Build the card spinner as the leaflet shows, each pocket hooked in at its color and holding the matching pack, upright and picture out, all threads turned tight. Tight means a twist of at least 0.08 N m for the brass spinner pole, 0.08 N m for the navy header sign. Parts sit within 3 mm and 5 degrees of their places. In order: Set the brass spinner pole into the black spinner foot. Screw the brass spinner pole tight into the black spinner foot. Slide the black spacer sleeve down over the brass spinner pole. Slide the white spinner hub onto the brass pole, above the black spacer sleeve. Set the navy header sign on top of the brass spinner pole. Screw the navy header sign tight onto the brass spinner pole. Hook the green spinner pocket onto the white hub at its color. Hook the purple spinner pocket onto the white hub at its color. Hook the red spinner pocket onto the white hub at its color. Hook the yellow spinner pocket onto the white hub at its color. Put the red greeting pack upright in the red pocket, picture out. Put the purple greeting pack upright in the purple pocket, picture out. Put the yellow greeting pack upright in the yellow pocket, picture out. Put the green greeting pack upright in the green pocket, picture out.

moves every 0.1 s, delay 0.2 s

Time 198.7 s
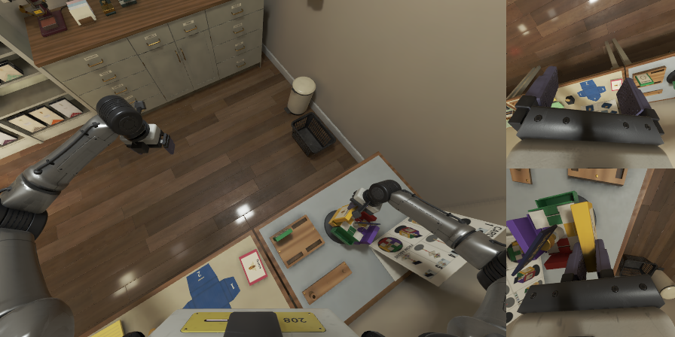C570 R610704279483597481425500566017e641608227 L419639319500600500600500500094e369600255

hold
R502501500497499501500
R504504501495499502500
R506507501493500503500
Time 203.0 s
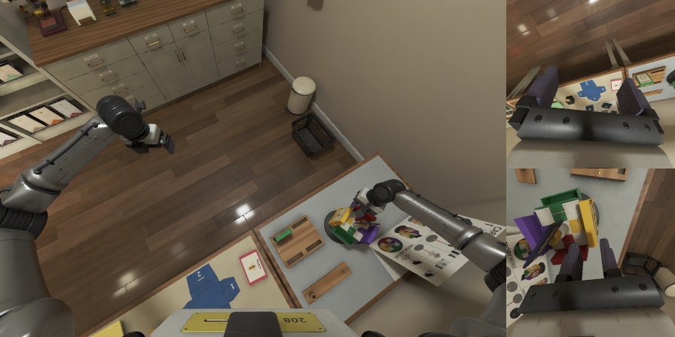C570 R612699278484597481429501570030e643605226 L419639319500600500600500500094e369600255

R461499488501545497500
R461507488501547497500e494521482
R460514488500548497500e488536476
R461518485499549497500e483541476
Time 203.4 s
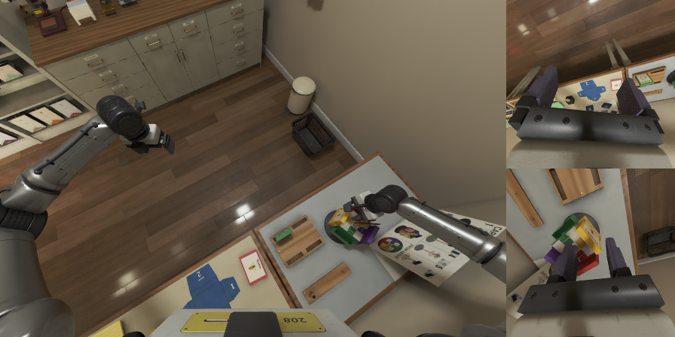C570 R599691274480598493473501596045e646600221 L419639319500600500600500500094e369600255

R460520486499551497500
R460521486499552496500
R460523485498552497500
R459522485498552497500
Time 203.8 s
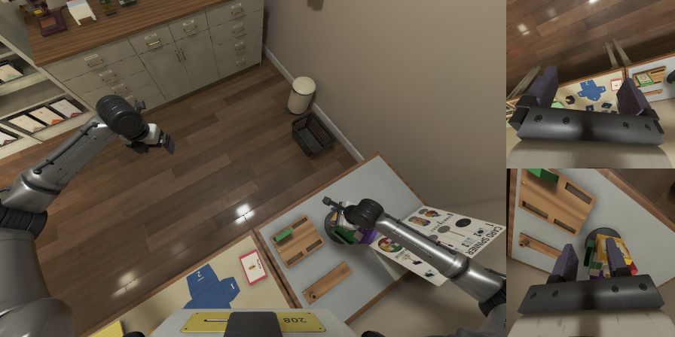C570 R582697269485599505540501592045e640615212 L418639317500600500600500502094e369600252

R460522484497552498500
R459522484496552498500
R459522483496552499500
R458521484496552500500
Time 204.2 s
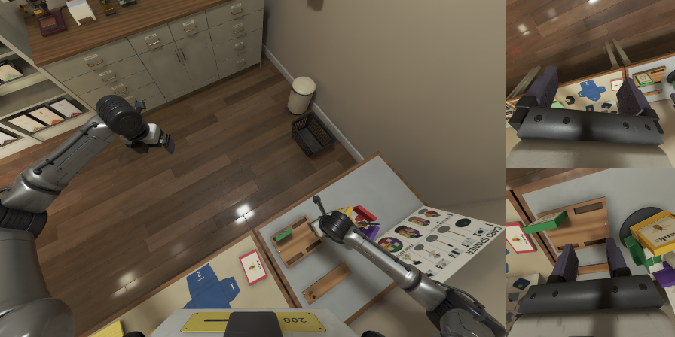C570 R566706262495599510591501541045e623636202 L418639317500600500600500502094e369600252

R458521483496552500500
R459522483497551501500
R461520484497547501500
R466517486498542502500
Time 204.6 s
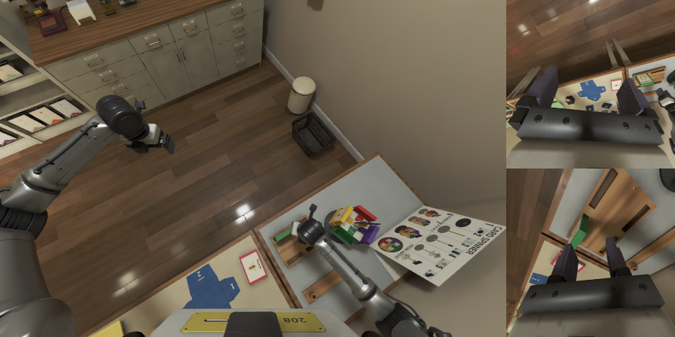C570 R549715255501600505595500468045e597651190 L418639317500600500600500502094e369600252

R474512491499532502500
R483509493499521501500
R492504497499511500500
hold
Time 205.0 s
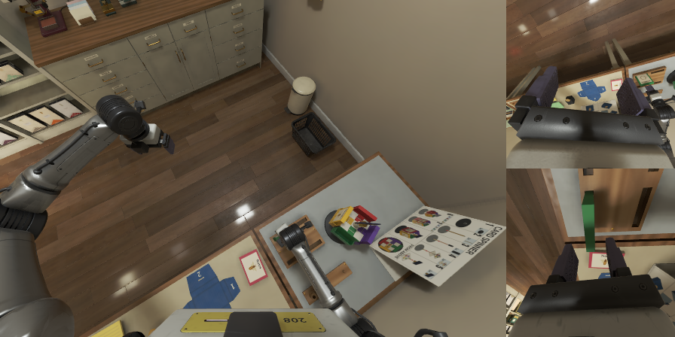C569 R531722250500600501558500419045e568655179 L416638320500600500600500500094e365599256

R500500500
hold
hold
R500504500
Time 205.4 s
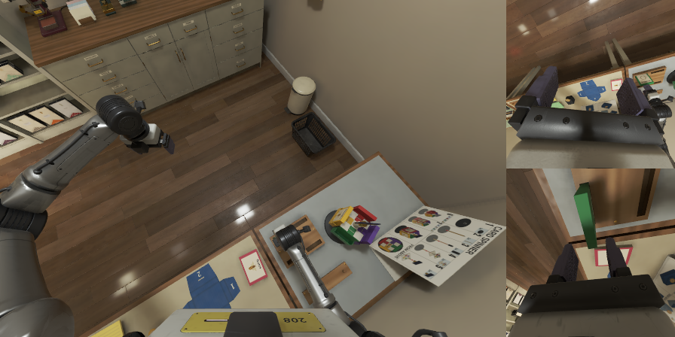C570 R533724248500600500552499414045e568656178 L418639317500600500600500502094e369600252

R500509500
R500517500
R500524500
R500524499
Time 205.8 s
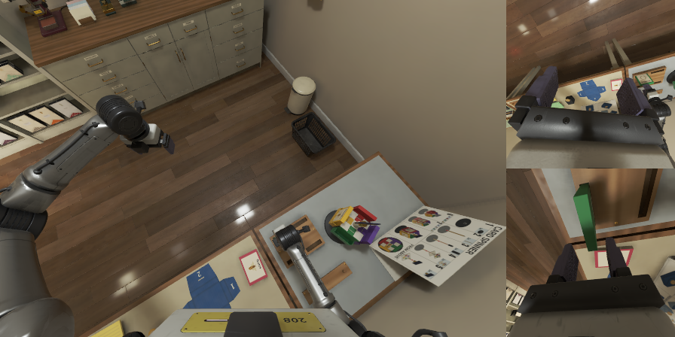C570 R532726248500600500552499415045e568656179 L418639317500600500600500502094e369600252

R500517500
R500509500
hold
hold
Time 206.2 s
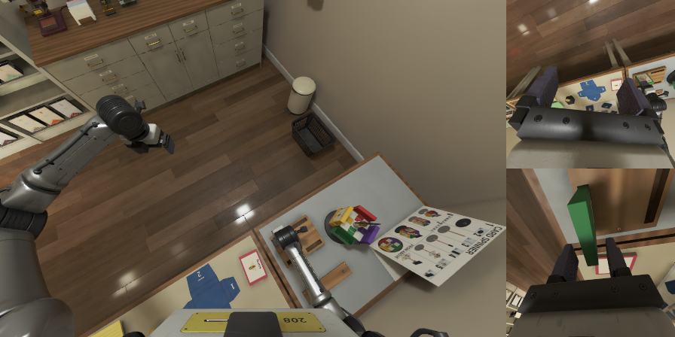C570 R532735248500600500552499415045e567657181 L418639317500600500600500502094e369600252

R500500500501500500470
hold
hold
hold
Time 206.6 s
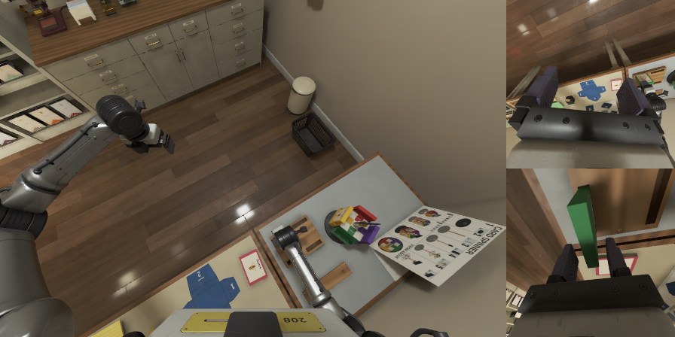C570 R532735248500600500552500415045e567657181 L418639317500600500600500502094e369600252

hold
hold
hold
hold
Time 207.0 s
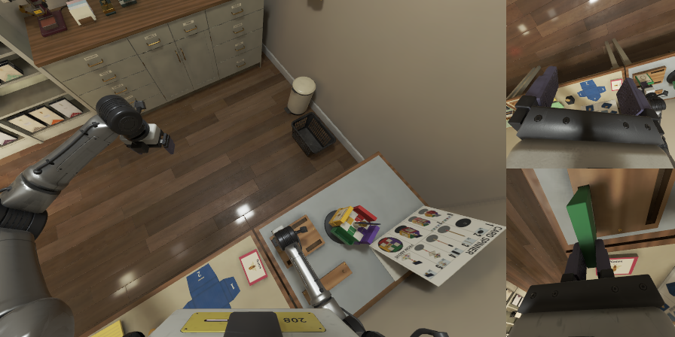C570 R532735248500600501552500415017e567657181 L418639317500600500600500502094e369600252

R500496500
R500491500
R501484500e506498497
R502477500500499500500
R509472500500494500500
R517471498500488500500
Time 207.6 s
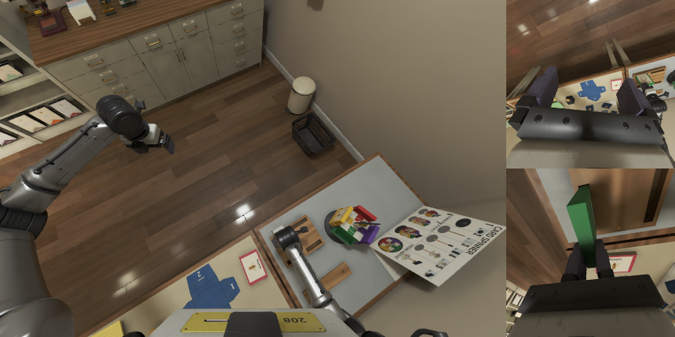C570 R532732248500600500552500415017e568656180 L418639317500600500600500502094e369600252

R531474496500478500500
R543477495500469500500
R554480494500462500500
R559481493500459500500e580470511
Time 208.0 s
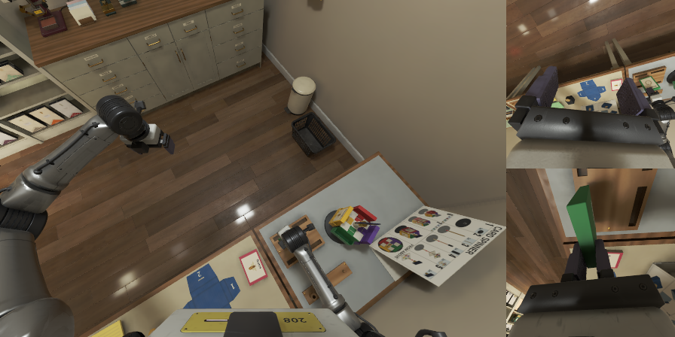C570 R539721247500600501566500425017e578654178 L418639317500600500600500502094e369600252

R562482493499457500500
R562482493500456499500
R561482493500456499500
R561482492500456500500
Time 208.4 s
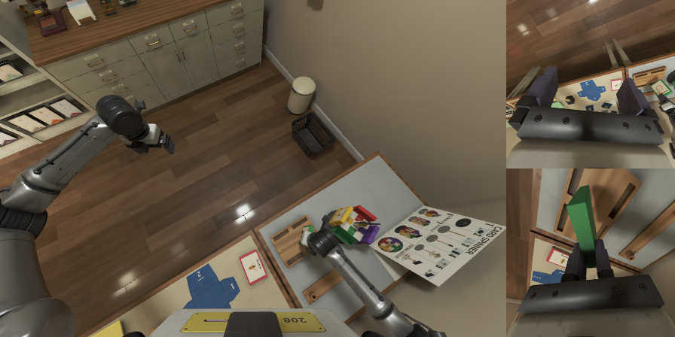C570 R563712245500600500596500473017e610642182 L418639317500600500600500502094e369600252

R562483494500456500500
R561485494500457500500
R557489497500462499500
R550493502500469499500
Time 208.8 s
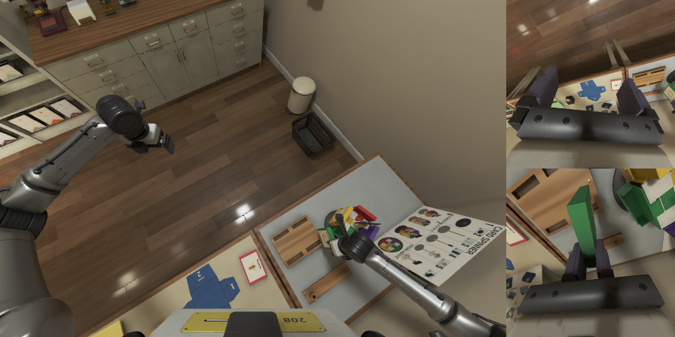C570 R588705242500600501594500535017e637618191 L418639317500600500600500502094e369600252

R539498507500479500500
R528501509500487500500
R516503509
R509503507500498499500
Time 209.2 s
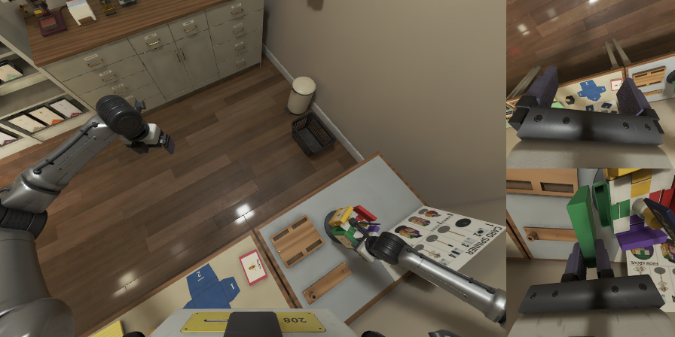C570 R609702243500600500569500573017e648598200 L418639317500600500600500502094e369600252

hold
R501500501500500500500
R500500500
hold
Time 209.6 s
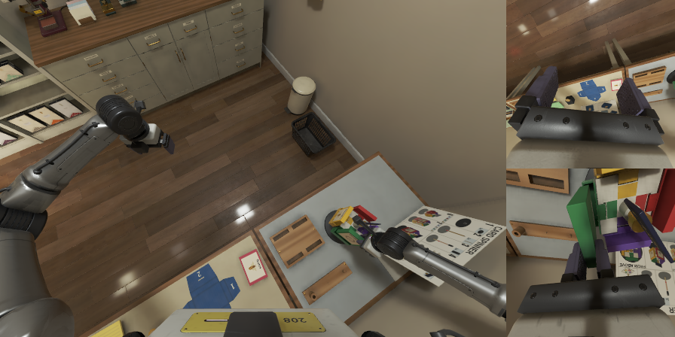C570 R614703246500600500564499576017e648597201 L418639317500600500600500502094e369600252

hold
R502502500502500502500
R505504499505500503500
R507507499507500504500
R507508499507500504500
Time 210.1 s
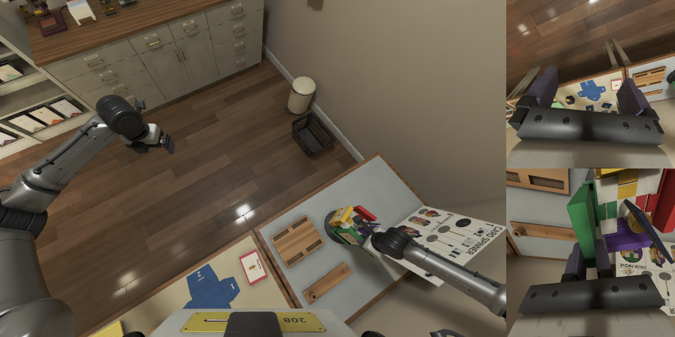C570 R614703246499600501565500576017e648597201 L418639317500600500600500502094e369600252

R506509499504500503500
R504508499
R502506499500500499500
R501504500499500498500
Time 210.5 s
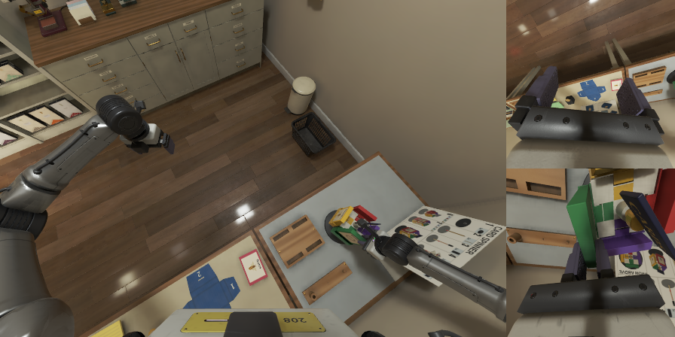C570 R617707245494599510565497576017e648596200 L418639317500600500600500502094e369600252

R500505501498500497500
R498506503497500496500
R496508504496500495500
R495510505497500496500
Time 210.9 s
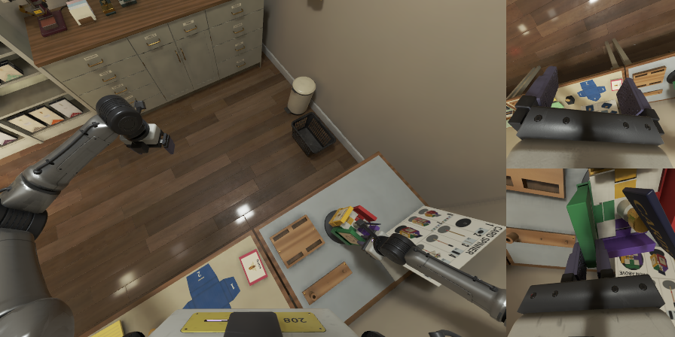C570 R617709245496600508564497576017e647599199 L418639317500600500600500502094e369600252

R496514504497500498500
R498517502
R499516501499500500500
R499512500
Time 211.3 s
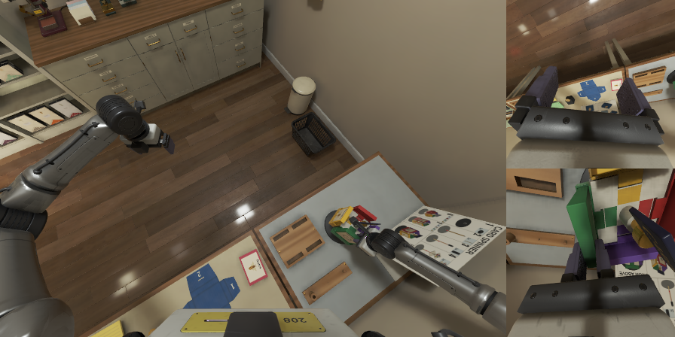C570 R615714247501600503564497577017e644607199 L418639317500600500600500502094e369600252

R500506500500500501500
R500502500
hold
hold
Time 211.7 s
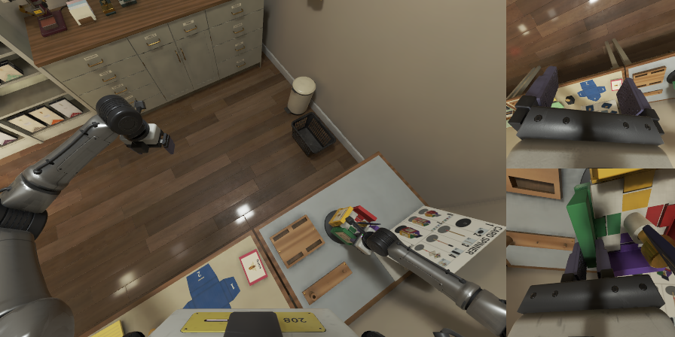C570 R615719247500600502564498577017e642611199 L418639317500600500600500502094e369600252

hold
hold
R500501499499500500512
hold
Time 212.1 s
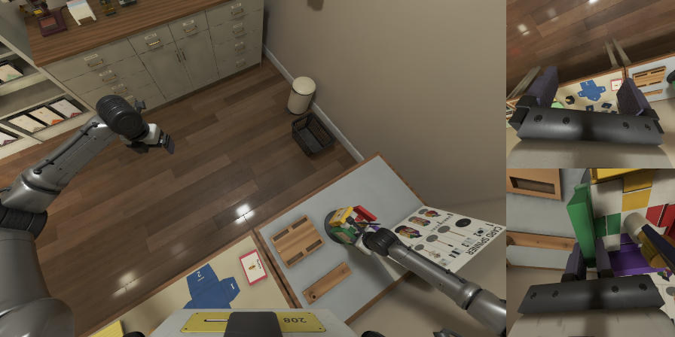C570 R615719247500600502564498577017e642611199 L418639317500600500600500502094e369600252

hold
hold
hold
R500500501
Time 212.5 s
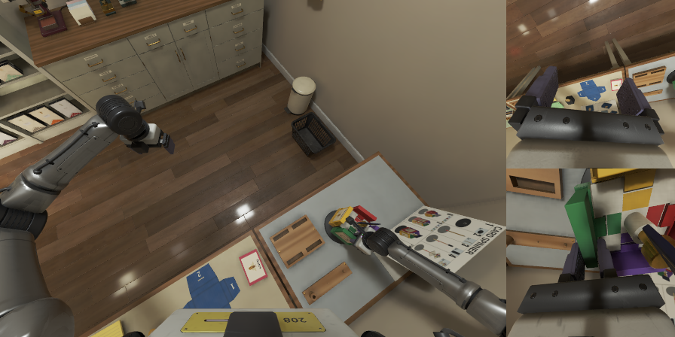C570 R615719247500600501564499577027e642611199 L418639317500600500600500502094e369600252

hold
hold
hold
R500496500
R500491500
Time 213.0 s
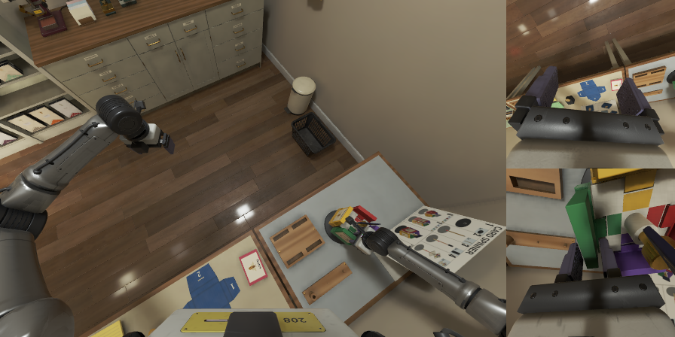C570 R615719247500600501564499577029e642612199 L418639317500600500600500502094e369600252

R501482500
R500473500
R500462500
R500457500500500500530
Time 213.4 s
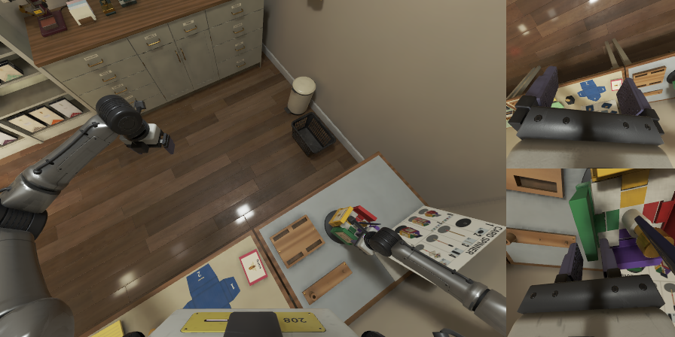C570 R615714247500600501564499577029e643608200 L418639317500600500600500502094e369600252

R500457500
R500462500
R500472499
R500483500
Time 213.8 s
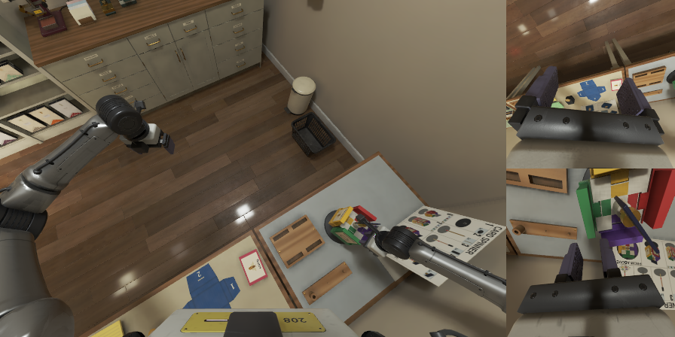C570 R615697247500600501564499577030e650592203 L418639317500600500600500502094e369600252

R499492500
hold
hold
hold
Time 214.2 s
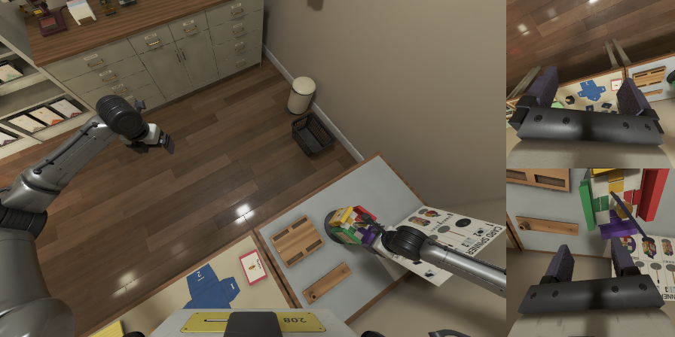C570 R615690247500600501564499577059e652583207 L418639317500600500600500502094e369600252

hold
hold
R501500500
hold
R501500500
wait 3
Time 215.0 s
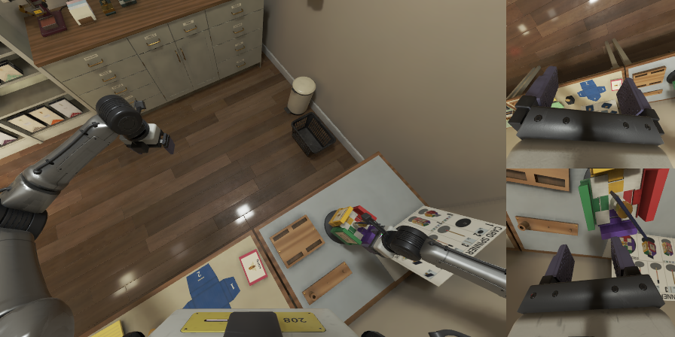C570 R615690247500600501564499577059e652583207 L418639317500600500600500502094e369600252

hold
hold
hold
hold
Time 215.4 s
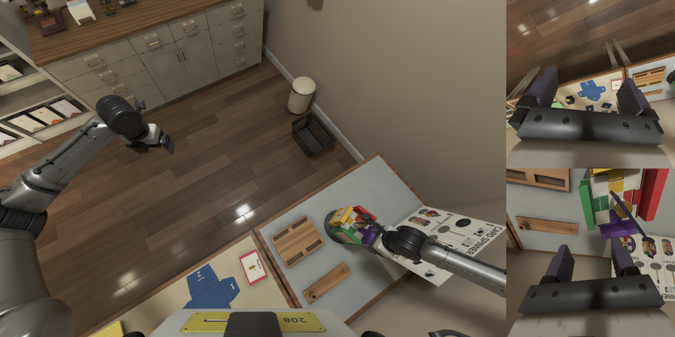C570 R615690247500600501564499577059e652583207 L418639317500600500600500502094e369600252

hold
hold
hold
hold
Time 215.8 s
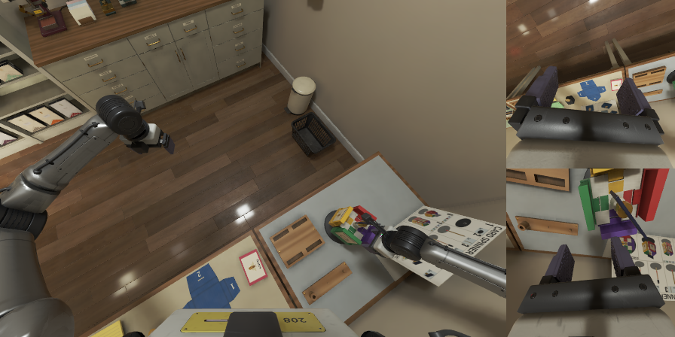C570 R615690247500600501564499577059e652583207 L418639317500600500600500502094e369600252

done
